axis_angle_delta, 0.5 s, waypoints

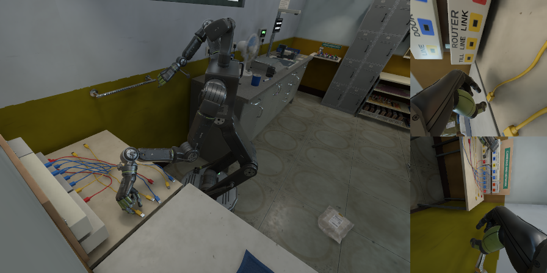R 446 -218 247, 67 -7 -73, 9 100 -1, 13, tips 15 27 125, 15 67 125, 6 44 74, -10 40 66, -22 39 59. L 292 602 40, -62 26 -74, -37 -93 -1, 13, tips 15 -28 124, 15 -67 126, 6 -44 74, -10 -40 66, -21 -39 60. Base. Camera 11 1014 763, 5 -80 -59, -99 -13 9

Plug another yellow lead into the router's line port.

right position: 0.0 0.0 0.0; gripper: 1.3; thumb: 0.0 0.0 0.0; index: 0.0 0.0 0.0; middle: 0.0 0.0 0.0; ring: 0.0 0.0 0.0; little: 0.0 0.0 0.0
left position: -0.4 0.1 -3.0; rotation: -0.51 0.08 -0.86 1.0; gripper: 1.2; thumb: 0.0 0.0 0.0; index: 0.0 0.0 0.0; middle: 0.0 0.0 0.0; ring: 0.0 0.0 0.0; little: 0.1 0.0 0.0
base: 0.0 0.0 0.0
